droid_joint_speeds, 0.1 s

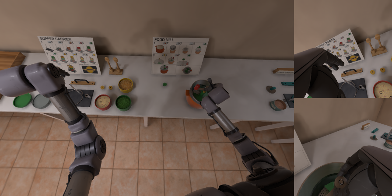R joints -13 37 107 -4 -75 114, 427 -538 187, 45 4 -89, 2 -100 -4, 21, tips 16 28 124, 22 64 125, 5 64 125, -12 43 56, -28 40 51. L joints 42 -6 102 -7 -106 -1, 601 236 412, 0 0 -100, -100 0 0, 96, tips 15 12 123, 26 -105 124, 5 -106 125, -16 -106 122, -40 -102 103. Torso joints 731. Base. Camera 215 -20 880, 38 -14 -92, -35 -94 0

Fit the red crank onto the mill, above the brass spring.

[0.00, -0.07, -0.10, -0.06, 0.09, -0.01, 0.94, 0.000, 0.000, 0.000, 0.000, 0.000, 0.000, 0.000, 0.000, 0.000, 0.000, 0.000, 0.000, 0.000, 0.000, 0.000, 0.00, 0.00, 0.00, 0.00, 0.00, 0.00, 0.00, 0.000, 0.000, 0.000, 0.000, 0.000, 0.000, 0.000, 0.000, 0.000, 0.000, 0.000, 0.000, 0.000, 0.000, 0.000, 0.000, 0.000, 0.000, 0.00]
